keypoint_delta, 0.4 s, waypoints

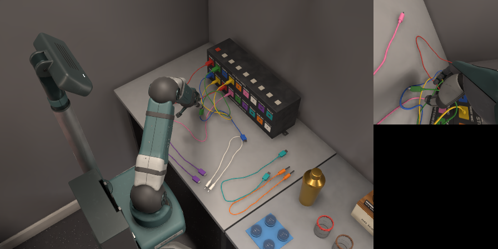R -22 1412 1240, 47 87 16, -31 0 95, 21, tips 15 21 124, 15 72 125, 6 43 74. Base. Camera 1497, -5 78 62, 100 6 0

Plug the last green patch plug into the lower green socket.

R495505497506495509506496500t500502500i500498500m500500500
